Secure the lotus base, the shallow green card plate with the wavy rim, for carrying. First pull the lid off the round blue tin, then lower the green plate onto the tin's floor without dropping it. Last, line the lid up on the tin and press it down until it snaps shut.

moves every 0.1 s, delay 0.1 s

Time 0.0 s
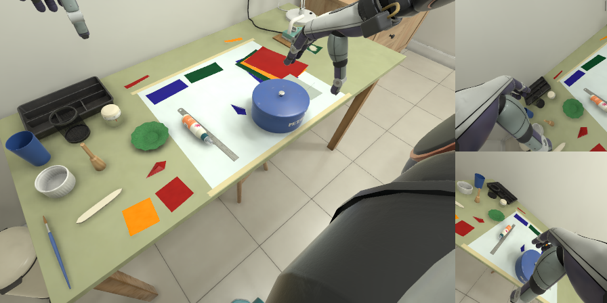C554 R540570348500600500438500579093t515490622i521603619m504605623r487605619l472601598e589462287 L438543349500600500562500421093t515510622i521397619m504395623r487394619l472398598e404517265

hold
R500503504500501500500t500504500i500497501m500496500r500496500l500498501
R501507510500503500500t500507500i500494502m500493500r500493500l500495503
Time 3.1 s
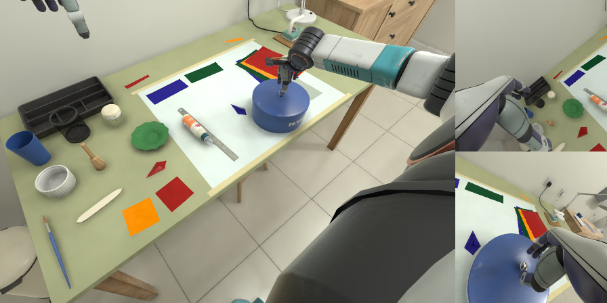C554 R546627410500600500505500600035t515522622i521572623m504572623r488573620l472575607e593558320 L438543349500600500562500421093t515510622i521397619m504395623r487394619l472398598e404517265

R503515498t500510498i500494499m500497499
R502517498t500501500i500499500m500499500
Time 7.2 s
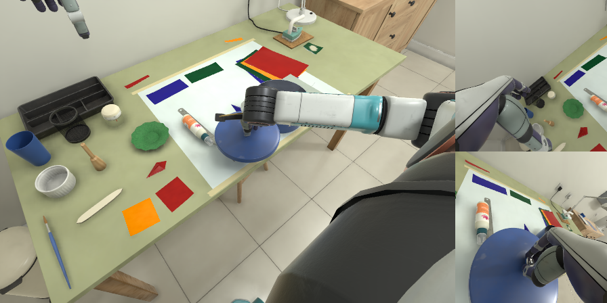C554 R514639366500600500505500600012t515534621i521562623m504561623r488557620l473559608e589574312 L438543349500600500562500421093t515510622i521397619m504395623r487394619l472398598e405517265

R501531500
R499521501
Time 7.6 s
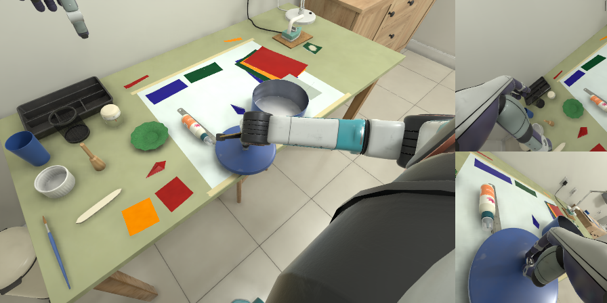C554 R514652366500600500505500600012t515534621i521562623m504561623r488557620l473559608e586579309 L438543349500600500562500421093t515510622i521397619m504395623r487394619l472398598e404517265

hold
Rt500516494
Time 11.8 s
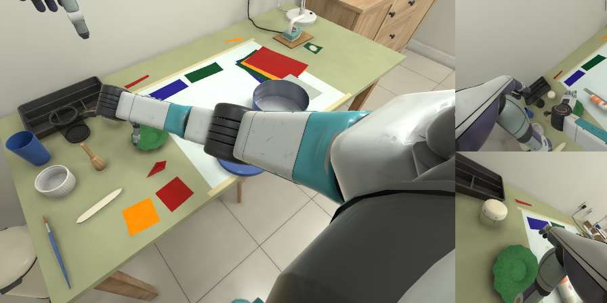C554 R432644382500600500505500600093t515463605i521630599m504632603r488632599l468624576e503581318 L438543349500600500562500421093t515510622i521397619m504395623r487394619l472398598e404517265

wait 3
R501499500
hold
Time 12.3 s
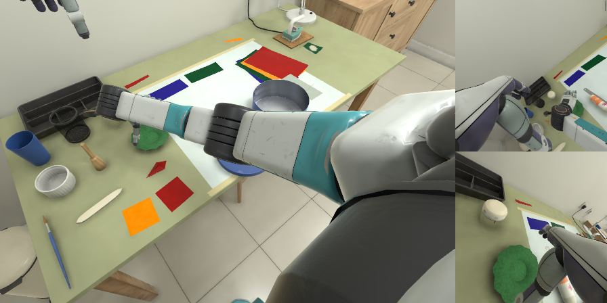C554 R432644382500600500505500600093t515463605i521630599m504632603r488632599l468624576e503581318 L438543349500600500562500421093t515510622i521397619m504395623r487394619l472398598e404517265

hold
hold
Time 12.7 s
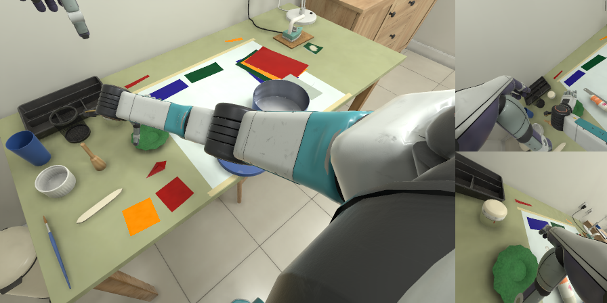C554 R432644382500600500505500600093t515463605i521630600m504632603r488632600l468624577e503581318 L438543348500600500562500421093t515510622i521397619m504395623r487394619l472398598e404517265

R503517499t500501501i500499501m500500501r500499501l500499501
R502522500m500499502
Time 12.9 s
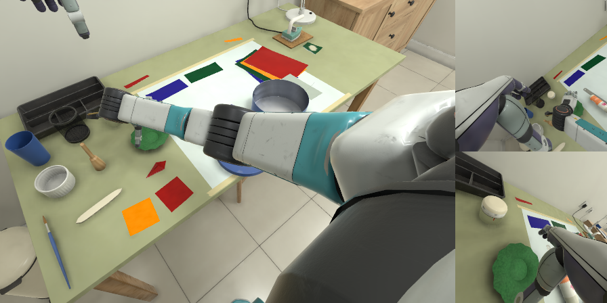C554 R432648382500600500505500600093t515465607i521628601m504631603r488631601l468623578e502581317 L438543349500600500562500421093t515510622i521397619m504395623r487394619l472398598e404517266

R501522500t500499499 L499500500
R499518500 L499500500
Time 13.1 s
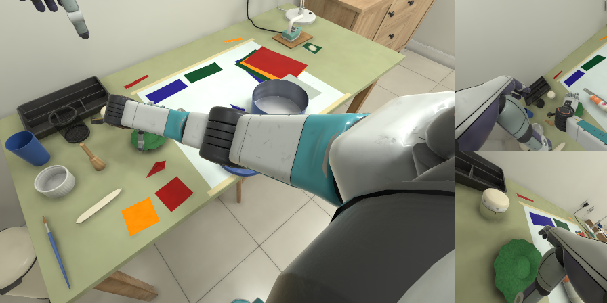C554 R433653382500600500505500600093t515464606i521629601m504631604r488631601l468623578e500581316 L438543348500600500562500421093t515510622i521397619m504395623r487394619l472398598e404517265

R499514500
R500511499
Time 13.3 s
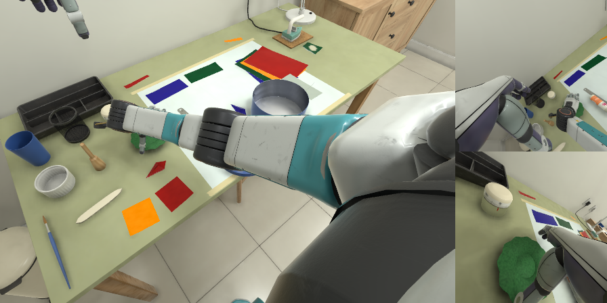C554 R432657382500600500505500600093t515464606i521629601m504630605r488631601l468623578e497580315 L438543349500600500562500421093t515510622i521397619m504395623r487394619l472398598e404517265

R501506500
R501501500
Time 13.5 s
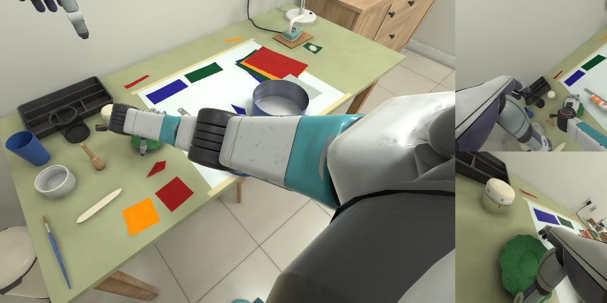C554 R433658382500600500505500600093t515464606i521629601m504630605r488631601l468623578e496580314 L438543349500600500562500421093t515510622i521397619m504395623r487394619l472398598e404517265

hold
hold
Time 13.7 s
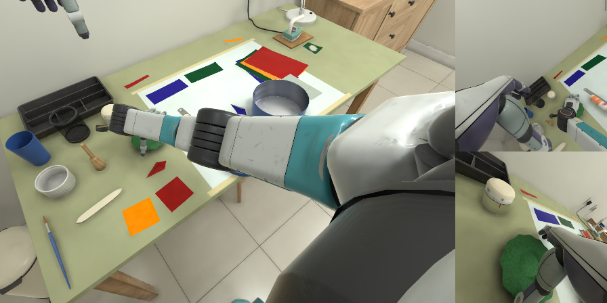C554 R433658382500600500505500600093t515464606i521629601m504630605r488631601l468623578e496580314 L438543348500600500562500421093t515510622i521397619m504395623r487394619l472398598e404517265

R500500499t500501501i500498502m500498502r500499501l501498502
Rt500505503i500494505m500494505r500495504l502496505
Rt500508506i500491507m500491507r500492507l502494508
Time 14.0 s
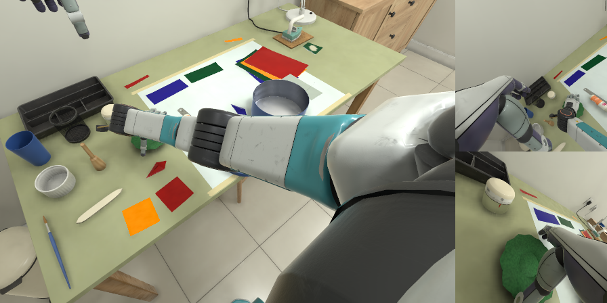C554 R433658382500600500505500600093t515465606i521628602m504629606r488630601l469622579e496580314 L438543348500600500562500421093t515510622i521397619m504395623r487394619l472398598e404517265

Rt500509508i500490508m500490508r500490509l502493508 L500499500
Rt500512508i500489508m500489508r500490509l502493508
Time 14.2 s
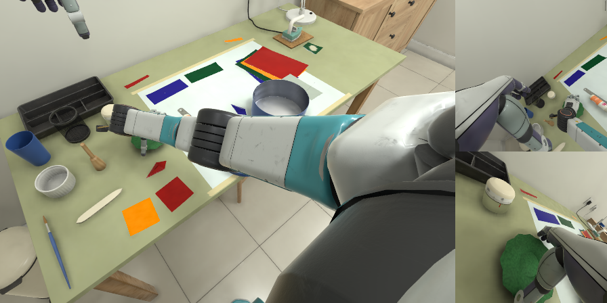C554 R433658382500600500505500600093t515470610i521621607m504623611r488625606l470618585e496580314 L438543348500600500562500421093t515510622i521397619m504395623r487394619l472398598e404517265

Rt500509506i500496504m500489508r500489508l501492508
Rt501504503i500499500m500501499r500495504l500495504
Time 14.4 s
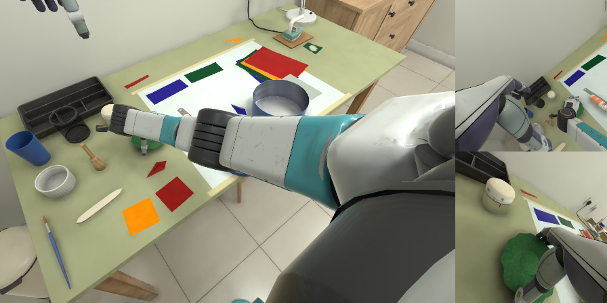C554 R433658382500600500505500600093t515473613i521618610m504618615r488618612l471613589e496580314 L438543349500600500562500421093t515510622i521397619m504395623r487394619l472398598e404517266

Rt500504502i500498500m500502498r500498501
Rt499505502m500501498
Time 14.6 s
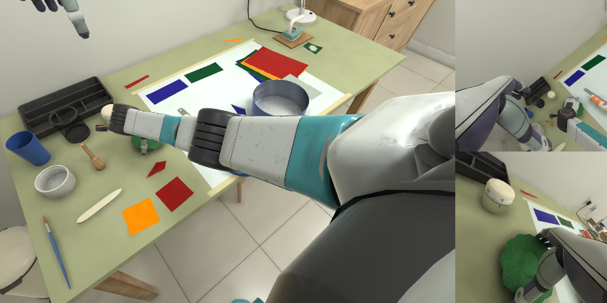C554 R433658382500600500505500600093t516474614i521618610m504618616r488615614l471610593e496580314 L438543349500600500562500421093t515510622i521397619m504395623r487394619l472398598e404517266

Ri500496502m500497501r500497501
Rt499503502i500496503l500498501
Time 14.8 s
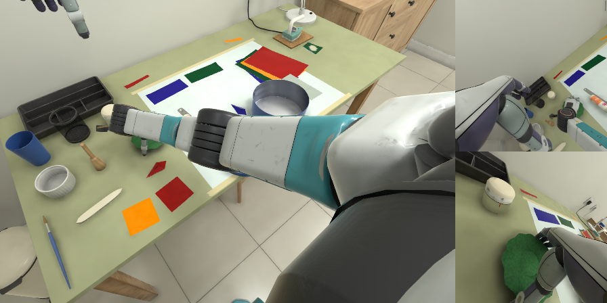C554 R433658382500600500505500600093t515477616i521617610m504619615r488615614l471610593e496580314 L438543349500600500562500421093t515510622i521397619m504395623r487394619l472398598e404517265

R500499500t500503502i500495503m500497502l500498502
Rt500504502m500497502l500498502
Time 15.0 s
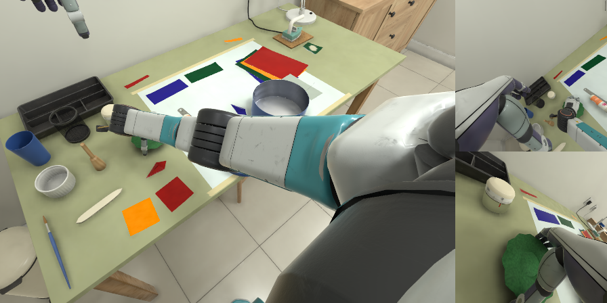C554 R433658382500600500505500600093t515477616i521616611m504616616r488614615l471609593e496580314 L438543349500600500562500421093t515510622i521397619m504395623r487394619l472398598e404517266

R500498500t500505502
R500492500t500506501i500496502m500497501l500498501
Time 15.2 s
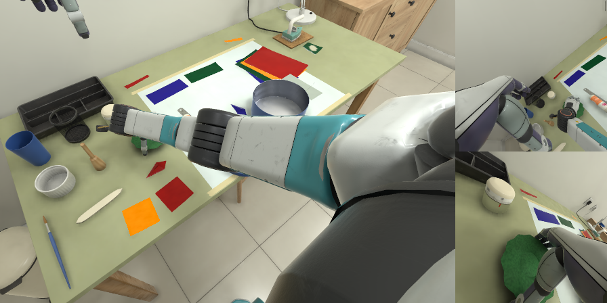C554 R433658382500600500505500600093t515477616i521615612m504615617r488613615l471607594e496580314 L438543349500600500562500421093t515510622i521397619m504395623r487394619l472398598e404517266

R501485500t500505501
R501473500r500498501
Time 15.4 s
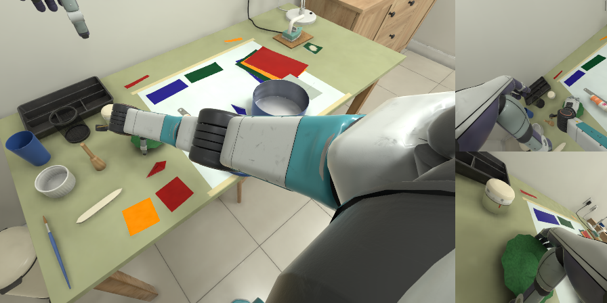C554 R433656382500600500505500600093t515479617i521615612m504615617r488613615l471606595e499581315 L438543349500600500562500421093t515510622i521397619m504395623r487394619l472398598e404517265

R502463500
R507455502e523499515
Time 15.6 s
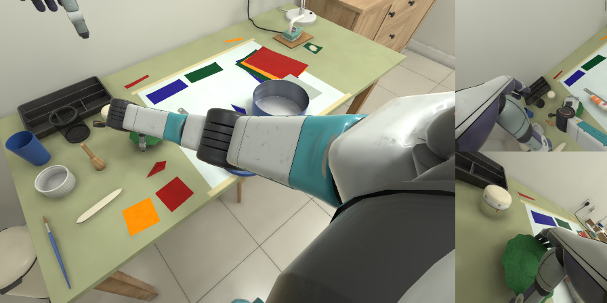C554 R433649382500600500505500600093t516480617i521615612m504615617r488613615l471606595e503582317 L438543349500600500562500421093t515510622i521397619m504395623r487394619l472398598e404517265

R515454504e528498517
R528462507t498501501m500497502e534501516
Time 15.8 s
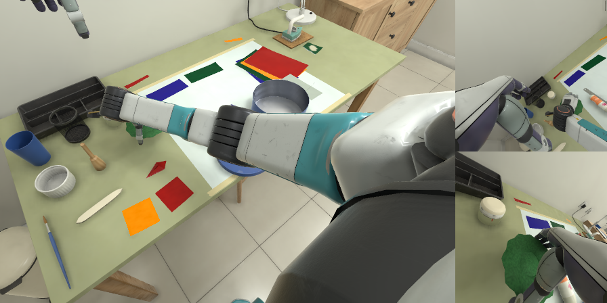C554 R435639383500600501505499600093t516481617i521615612m504615617r488613615l471606595e510582321 L438543349500600500562500421093t515510622i521397619m504395623r487394619l472398598e404517266

R539475510e541503514
R546486512
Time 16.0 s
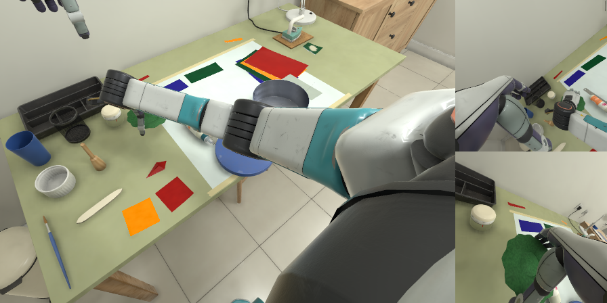C554 R442632384500600501505499600093t515480617i521615612m504615617r488613615l471606595e519583324 L438543349500600500562500421093t515510622i521397619m504395623r487394619l472398598e404517266

R550495513
R551499513
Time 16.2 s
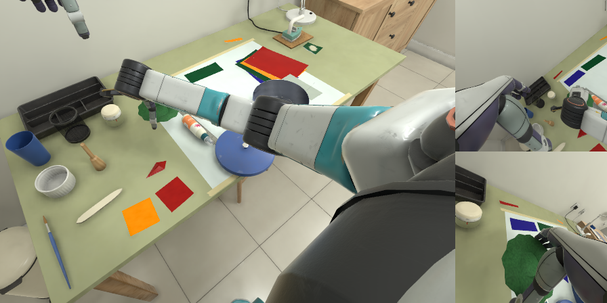C554 R452630387500600500505500600093t514480617i521615612m504615618r488612615l471606595e529584325 L438543349500600500562500421093t515510622i521397619m504395623r487394619l472398598e404517265

R551499513
R550499513
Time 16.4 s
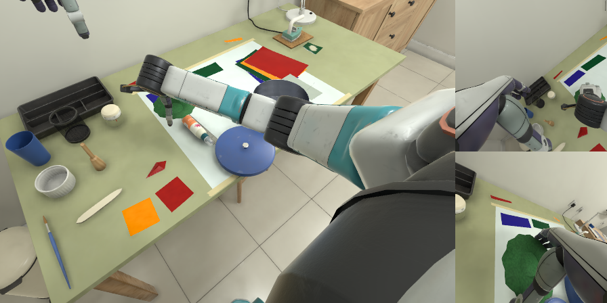C554 R464630389500600500505500600093t514480617i521615612m504615618r487612615l471606595e539584326 L438543349500600500562500421093t515510622i521397619m504395623r487394619l472398598e404517265

R550500513t500502501m500496501r501498501e543493503
R550500513
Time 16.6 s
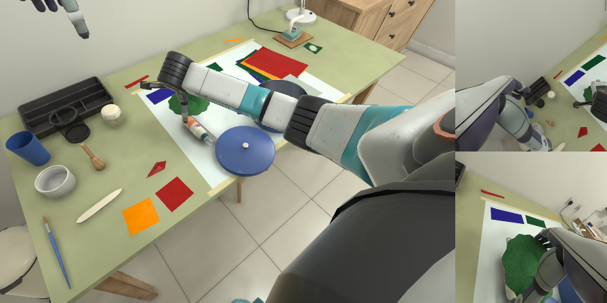C554 R475630392500600500505500600093t514480617i521615612m504615618r488612615l471606595e549583326 L438543349500600500562500421093t515510622i521397619m504395623r487394619l472398598e404517265

R550499512
R550499512
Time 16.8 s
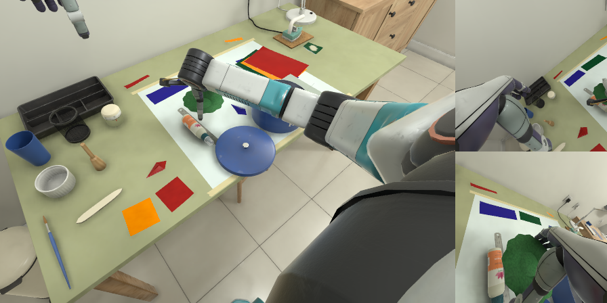C554 R486630395500600500505500600093t515479617i521615612m504614618r488612616l471606595e558581325 L438543349500600500562500421093t515510622i521397619m504395623r487394619l472398598e404517265

R550500513 L500500499
R551500513 L500500500
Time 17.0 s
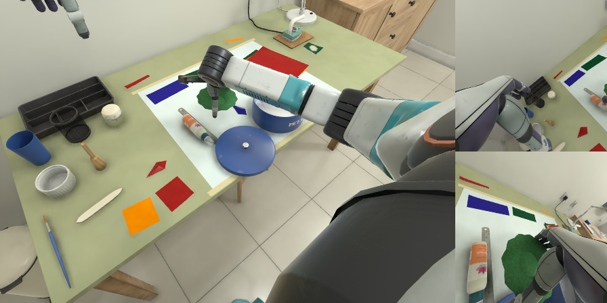C554 R497630398500600500505500600093t515479617i521615612m504614618r488612616l471606595e566578325 L438543349500600500562500421093t515510622i521397619m504395623r487394619l472398598e404517266

R551499513
R551499513e533479497 L501499500
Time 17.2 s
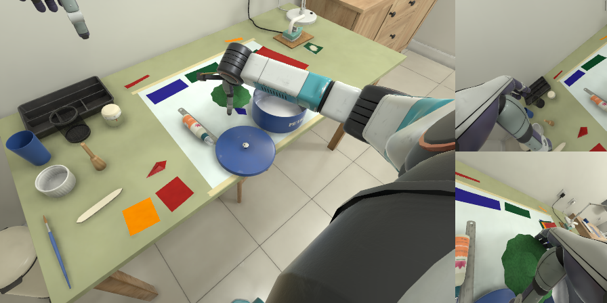C554 R508630400500600500505500600093t515479617i521615612m504614618r488612616l471606595e574574323 L438543349500600500562500421093t515510622i521397619m504395623r487394619l472398598e404517265

R550500512e531477497
R550499512
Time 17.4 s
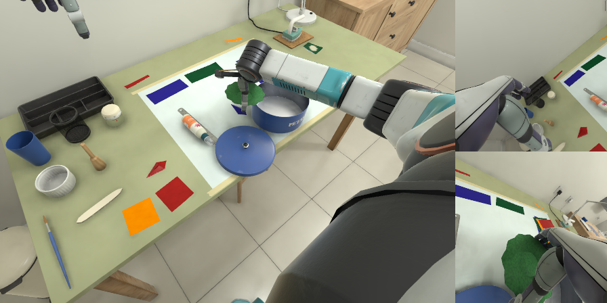C554 R520630403500600500505500600093t515479617i521615612m504614618r488612616l471606595e581569322 L438543349500600500562500421093t515510622i521397619m504395623r487394619l472398598e404517266

R548499512
R546499512
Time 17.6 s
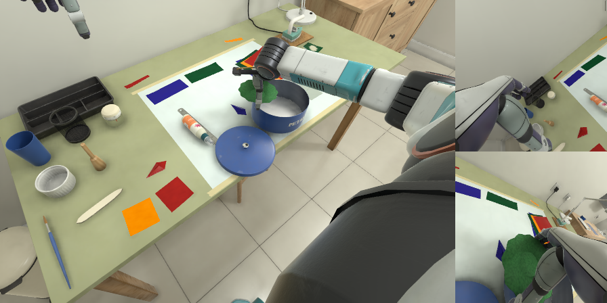C554 R530630406500600500505500600093t515479617i521615612m504614618r488612616l471606595e587565321 L438543349500600500562500421093t515510622i521397619m504395623r487394619l472398598e404517266

R541500510
R528503507
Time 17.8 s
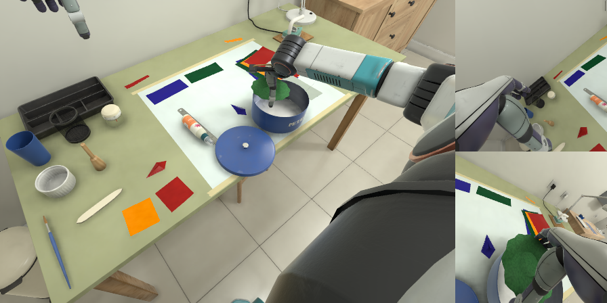C554 R540630408500600500505500600093t515479617i521615612m504614618r488612616l471606595e591561320 L438543349500600500562500421093t515510622i521397619m504395623r487394619l472398598e404517266

R514507503r500498501
R506506501
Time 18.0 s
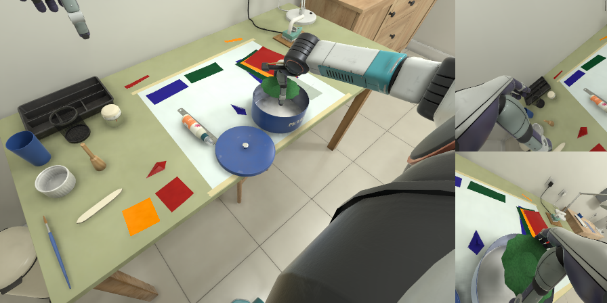C554 R545631409500600500505500600093t515479617i521615612m504614618r488612616l471606595e591561320 L438543349500600500562500421093t515510622i521397619m504395623r487394619l472398598e404517266

hold
R501501500 L500499499
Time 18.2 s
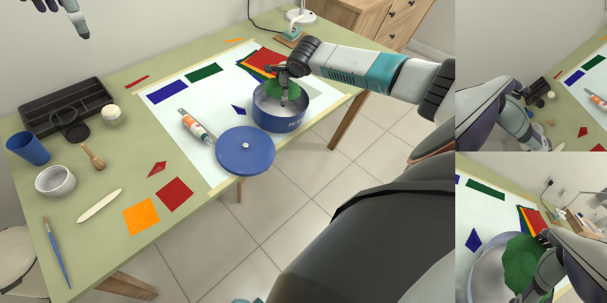C554 R546632410500600500505500600093t515479617i521615612m504614618r488611616l471606595e591561320 L438543349500600500562500421093t515510622i521397619m504395623r487394619l472398598e404517265

hold
hold
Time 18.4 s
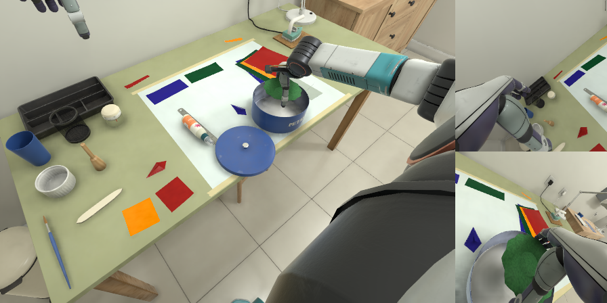C554 R547632410500600500505500600093t515479617i521615612m504614618r488611616l471606595e591561320 L438543349500600500562500421093t515510622i521397619m504395623r487394619l472398598e404517265

hold
R499506498
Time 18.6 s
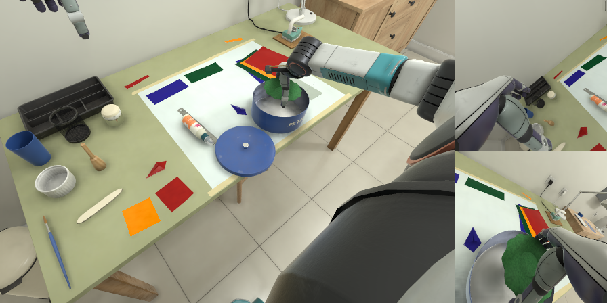C554 R547632410500600500505500600093t515479617i521615612m504614618r488611616l471606595e591561320 L438543349500600500562500421093t515510622i521397619m504395623r487394619l472398598e404517265

R499515497
R499526498
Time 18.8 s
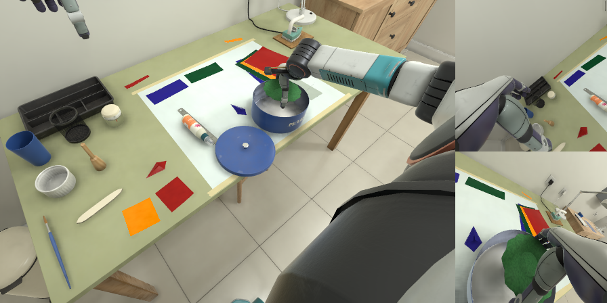C554 R546636409500600500505500600093t515479617i521615612m504614618r488611616l471606595e590563319 L438543349500600500562500421093t515510622i521397619m504395623r487394619l472398598e404517265

R500533499
R500536499
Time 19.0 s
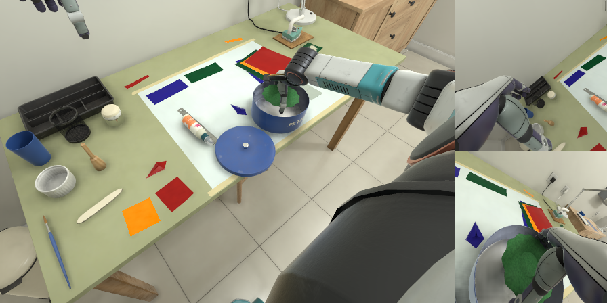C554 R546643409500600500505500600093t515479617i521615612m504614618r488611616l471606595e588567319 L438543349500600500562500421093t515510622i521397619m504395623r487394619l472398598e404517265

R500534499
R500526499
